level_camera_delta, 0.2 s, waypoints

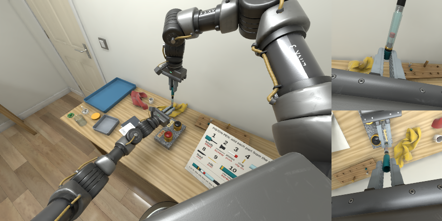R 38 407 518, 1 100 1, -75 0 66, 14. L 35 556 517, 70 0 71, 71 0 -70, 12. Base. Head -20 48. Camera 749, 0 74 67, 100 0 0

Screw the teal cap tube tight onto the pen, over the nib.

R499503500500491500486 L500500500500500500488 B500500500
